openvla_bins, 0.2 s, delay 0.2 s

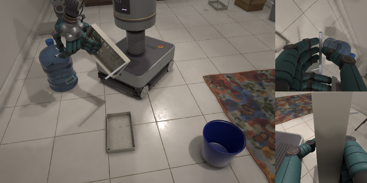R -282 -317 1393, 73 69 -1, -49 51 -70, 0, tips 0 -20 232, 37 5 229, 0 6 229, -37 7 229. L -472 -260 1282, -40 60 69, -78 -62 8, 6, tips 0 16 231, 37 -18 234, 0 -19 234, -37 -19 234. Camera 1291, -2 -74 -68

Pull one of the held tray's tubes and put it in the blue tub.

128 128 128 128 128 128 0 128 133 126 128 125 127 128 125 127 128 125 126 120 122 127 121 136 139 0 128 128 128 128 128 128 128 128 128 128 128 128
